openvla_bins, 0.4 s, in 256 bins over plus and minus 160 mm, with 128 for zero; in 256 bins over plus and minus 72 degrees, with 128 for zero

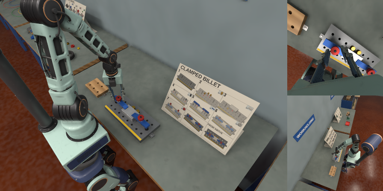R -149 6 1064, 7 68 73, 100 -6 -4, 43. Base. Camera 869, -7 -68 -73

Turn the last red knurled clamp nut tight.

128 128 128 121 72 68 80 128 128 128
